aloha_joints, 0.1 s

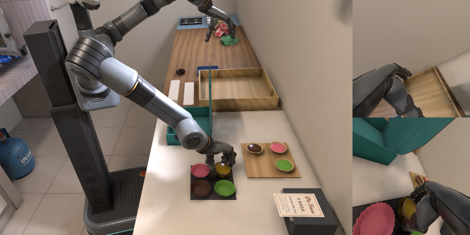R joints -10 132 -28 122 123 0 -26, 458 -485 29, 12 -20 -97, 90 43 2, 45, tips 16 15 124, 26 75 125, 6 78 124, -13 41 60. L joints 108 43 -68 74 -101 87 -126, 606 -24 336, 0 0 -100, -100 0 0, 96, tips 17 13 122, 29 -106 123, 6 -107 125, -18 -107 121. Torso joints 557. Base. Camera 226 -1103 712, 11 81 -57, 98 -19 -8
[1.876, 0.756, -1.190, 1.285, -1.770, 1.513, -2.207, 1.00, 0.017, 0.013, 0.122, 0.029, -0.106, 0.123, 0.006, -0.107, 0.125, -0.018, -0.107, 0.121, -0.182, 2.298, -0.487, 2.126, 2.140, 0.009, -0.458, 0.47, 0.016, 0.015, 0.124, 0.026, 0.075, 0.125, 0.006, 0.078, 0.124, -0.013, 0.041, 0.060, 0.557, 0.000, 0.000, 0.000]

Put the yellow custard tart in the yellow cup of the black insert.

[1.876, 0.752, -1.191, 1.280, -1.770, 1.513, -2.209, 1.00, 0.017, 0.013, 0.122, 0.029, -0.106, 0.123, 0.006, -0.107, 0.125, -0.018, -0.107, 0.121, -0.229, 2.296, -0.455, 2.116, 2.138, 0.026, -0.456, 0.32, 0.016, 0.018, 0.124, 0.026, 0.074, 0.125, 0.006, 0.074, 0.124, -0.013, 0.041, 0.061, 0.557, 0.000, 0.000, 0.000]
